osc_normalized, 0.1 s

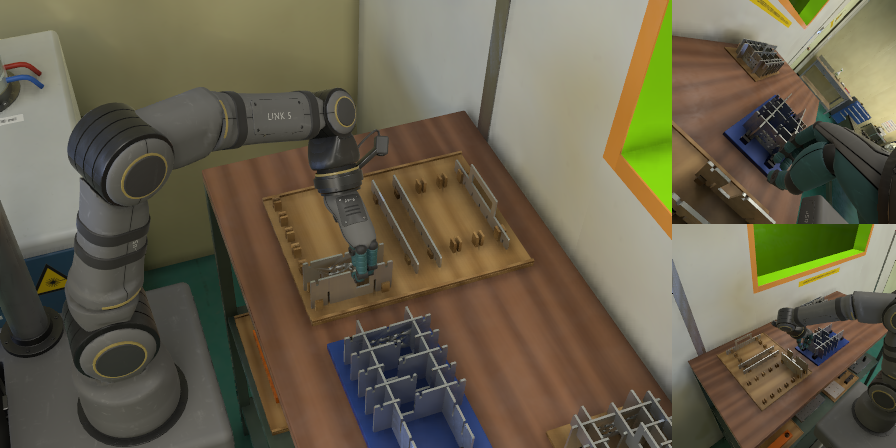R 398 30 112, -1 -1 -100, -1 -100 1, 10, tips 13 28 104, 18 51 105, 4 50 105. Base. Camera 116 -702 1015, 22 65 -72, 95 -32 0

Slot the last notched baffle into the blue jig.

[-0.001, 0.020, -0.034, 0.005, -0.006, 0.003, 0.74, 0.000, 0.000, 0.000, 0.000, 0.000, 0.000, 0.000, 0.000, 0.000, 0.000, 0.000, 0.000]
